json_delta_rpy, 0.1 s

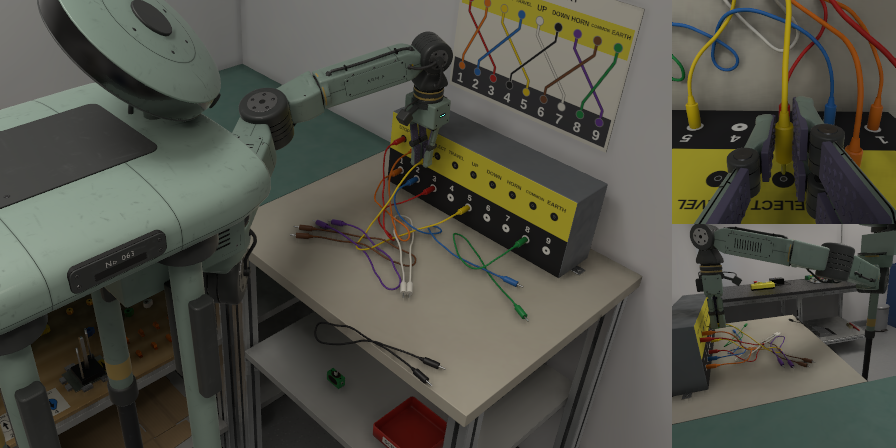R 853 85 150, 5 0 -100, 1 100 0, 11. Base. Camera -312 -833 997, 57 58 -58, 73 -68 3

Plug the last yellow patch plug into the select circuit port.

{"arm": {"grip": 0.00}}
